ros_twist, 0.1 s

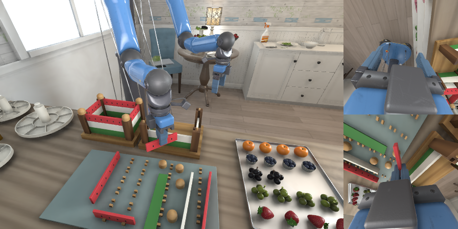R 496 -465 125, 1 0 -100, -89 45 -1, 7. L 532 -14 164, 0 0 -100, 0 -100 0, 94. Base. Camera 768 -806 539, -46 68 -57, 83 55 -1

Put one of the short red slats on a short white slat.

right_twist: {linear: {x: 0.042, y: 0.121, z: 0.047}, angular: {x: 0.02, y: -0.01, z: 0.74}}
right_gripper: {position: 0.000}
left_twist: {linear: {x: 0.000, y: 0.000, z: 0.000}, angular: {x: 0.00, y: 0.00, z: 0.00}}
left_gripper: {position: 0.094}
cmd_vel: {linear: {x: 0.000, y: 0.000}, angular: {z: 0.00}}
